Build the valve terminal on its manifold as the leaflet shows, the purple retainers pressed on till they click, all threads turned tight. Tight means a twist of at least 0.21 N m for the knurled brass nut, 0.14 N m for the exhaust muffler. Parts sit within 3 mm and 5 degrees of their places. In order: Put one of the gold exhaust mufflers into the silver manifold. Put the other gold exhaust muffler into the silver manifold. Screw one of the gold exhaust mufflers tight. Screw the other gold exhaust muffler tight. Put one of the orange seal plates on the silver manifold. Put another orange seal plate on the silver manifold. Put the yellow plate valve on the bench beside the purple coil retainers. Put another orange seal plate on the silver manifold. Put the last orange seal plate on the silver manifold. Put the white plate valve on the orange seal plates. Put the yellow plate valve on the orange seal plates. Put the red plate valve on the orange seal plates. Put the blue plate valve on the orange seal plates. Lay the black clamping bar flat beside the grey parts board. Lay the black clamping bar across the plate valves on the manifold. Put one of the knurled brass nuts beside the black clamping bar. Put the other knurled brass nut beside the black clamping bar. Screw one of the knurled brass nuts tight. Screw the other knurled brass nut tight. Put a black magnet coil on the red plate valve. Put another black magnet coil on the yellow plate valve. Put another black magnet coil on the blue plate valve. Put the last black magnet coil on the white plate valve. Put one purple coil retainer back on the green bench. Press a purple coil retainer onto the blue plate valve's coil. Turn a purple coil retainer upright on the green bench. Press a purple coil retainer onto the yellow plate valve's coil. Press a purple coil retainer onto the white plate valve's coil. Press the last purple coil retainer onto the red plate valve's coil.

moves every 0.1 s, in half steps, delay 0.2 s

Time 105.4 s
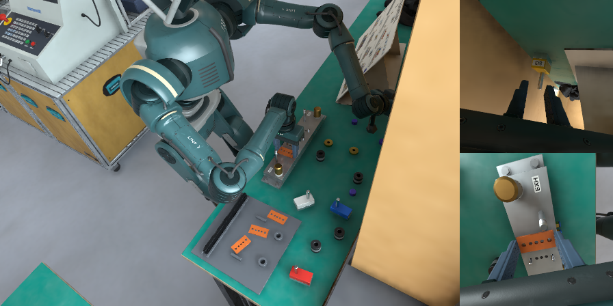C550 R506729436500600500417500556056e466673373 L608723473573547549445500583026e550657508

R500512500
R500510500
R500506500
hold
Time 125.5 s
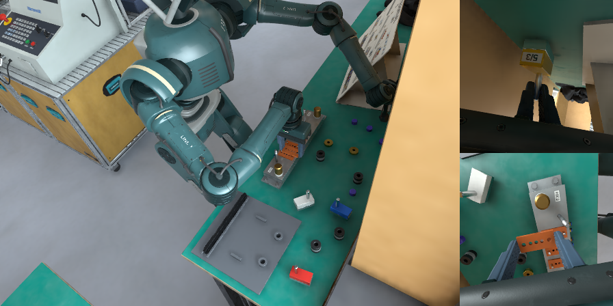C550 R511715429500600500417500556056e463664367 L623726487573547549445500583009e551659515

R545512617
R543524609
R530546581
R520558550
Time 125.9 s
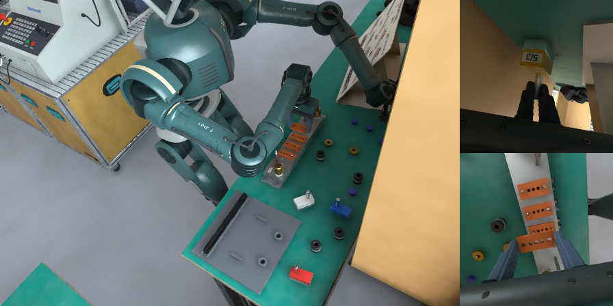C550 R520716453499600499417500556056e480666386 L623726487573547549445500583009e551659515

R510546522
hold
hold
hold
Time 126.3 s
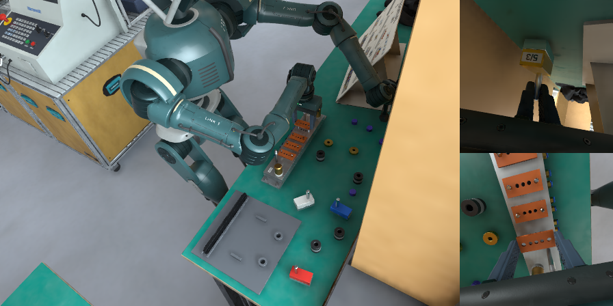C550 R524725462500600500417500556056e485670398 L623726487573547549445500583009e551659515

R502510499500502500500
R502522499
R499524498
R499518498
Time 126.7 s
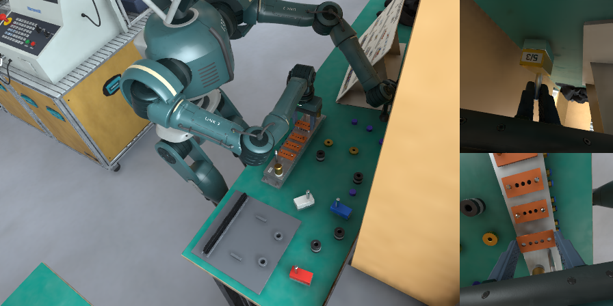C550 R524727462500600500418500557056e485670398 L623726487573547549445500583009e551659515

R502514499
R502514499
R500512500
R500510500
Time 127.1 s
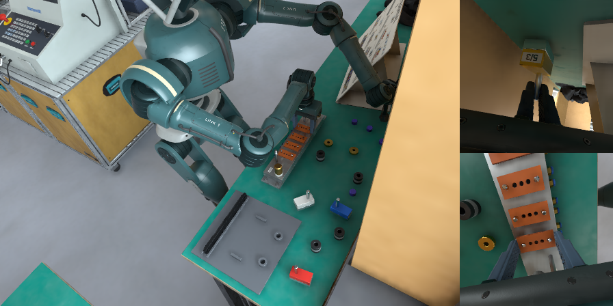C550 R524731462500600500418500557056e484672398 L623726487573547549445500583009e551659515

R500506500
hold
hold
R500502500500500500510
R500502500500500500509
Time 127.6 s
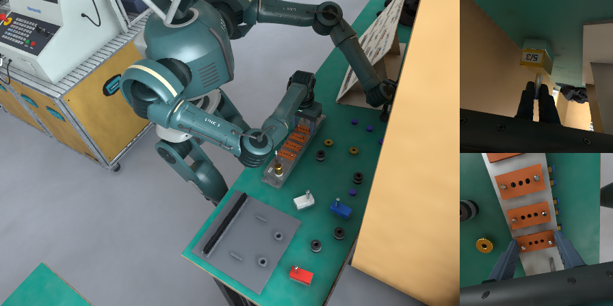C550 R524732462500600500418500557056e484673398 L623726487573547549445500583009e551659515

hold
hold
R499486498500498500500 L500496500
R500458496500492500500 L499488498
R497436474500482500500 L490482490
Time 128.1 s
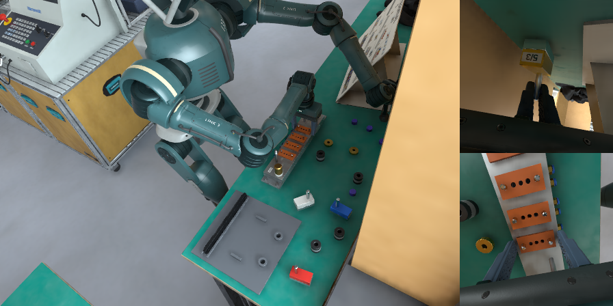C550 R524732462500600500418500557065e484673398 L623726487573547549445500583009e551659515

R491432441500472500500 L478484471
R486446407500464500506 L464486454
R484470386500458500500 L453482441
R484490377500456500500 L439480437500502500500
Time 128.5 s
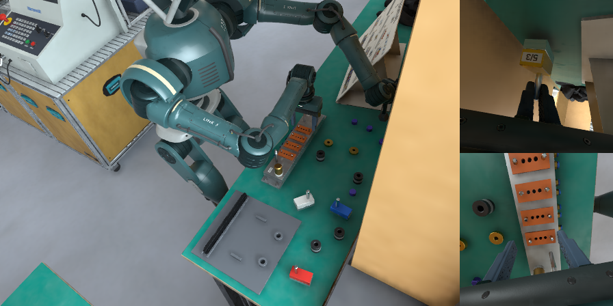C550 R523721457500600500411500547065e484667392 L621724485573547549445500583009e551657514

R484498377498456501500 L427480432500506500500
R482500378498454501500 L414484433500510500500e496486472
R482500378500454500500 L402488437500516500500e497486477
R483500375500456500500 L396494447502524499500e499486489
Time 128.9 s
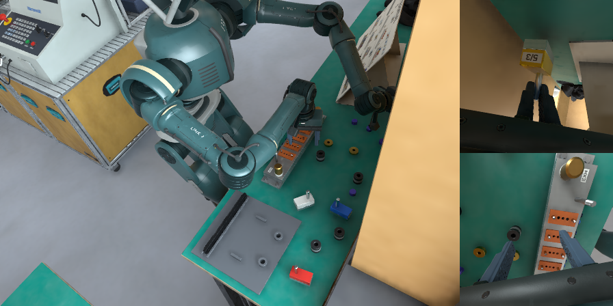C550 R520718432500600500402500518071e472662374 L609720472574547547447500584009e550656509

R484500377498456501500 L393500453501530497500
R484504386498460501500 L398508462500530500500
R487508400500468500500 L406514469500528500500
R492508430500478500500 L425522479500520500500
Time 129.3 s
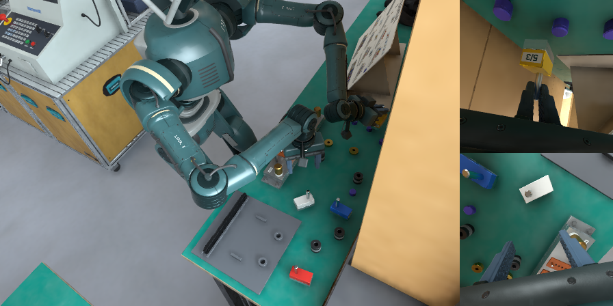C550 R516718407500600500401500485071e456658361 L587719460581547535461500592009e550653505

R495506469 L449530486500512500500
R499502494 L476528493500506500500
L491522496
L497516499
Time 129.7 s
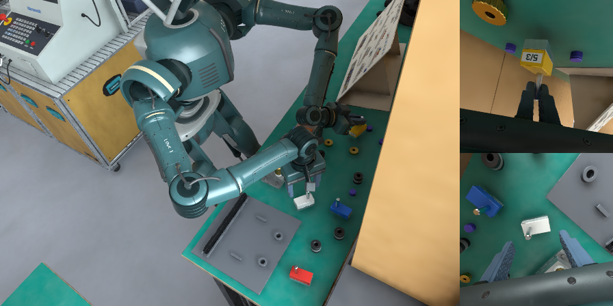C550 R514719392500600500405500469071e448657356 L571722455586547522475500597009e548656502

L500510500
L501506502500500500517
hold
L500502500
